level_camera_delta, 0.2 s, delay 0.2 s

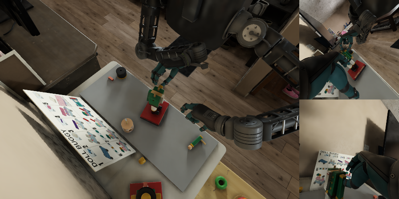R 51 620 417, -51 64 -57, -76 -65 -4, 27, tips 14 26 124, 23 67 126, 6 68 125, -10 41 66. L 183 634 255, -22 97 11, 65 23 -72, 86, tips 15 3 124, 24 -97 125, 6 -97 126, -10 -40 66. Base. Camera 817, 1 88 48, 100 -2 0

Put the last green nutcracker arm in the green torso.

R500499500500500500499t501501500m500500501r500500500 L500500500500500500498t500498500i500502500m500501500r500500500
